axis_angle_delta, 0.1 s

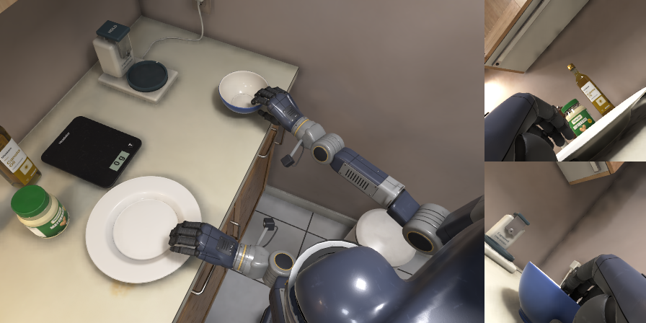R 653 37 52, 77 26 -58, 51 29 81, 23, tips 15 28 125, 21 66 125, 4 66 125, -12 67 122, -28 69 109. L 366 354 30, 50 70 -51, -35 -37 -86, 22, tips 15 -27 125, 21 -65 125, 4 -65 125, -12 -65 122, -27 -68 109. Camera 47 369 837, 48 -23 -84, -37 -93 5

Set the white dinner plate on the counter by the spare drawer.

right position: 0.0 0.0 0.0; gripper: 2.4; thumb: 0.0 0.1 0.0; index: 0.0 -0.2 0.0; middle: 0.0 -0.2 0.0; ring: 0.0 -0.2 0.0; little: 0.0 -0.2 0.0
left position: 0.0 0.0 0.0; rotation: -0.95 0.29 0.06 0.1; gripper: 1.9; thumb: 0.0 -0.2 0.0; index: 0.0 0.1 0.1; middle: 0.0 0.3 0.0; ring: 0.0 0.2 0.0; little: 0.0 0.2 0.0
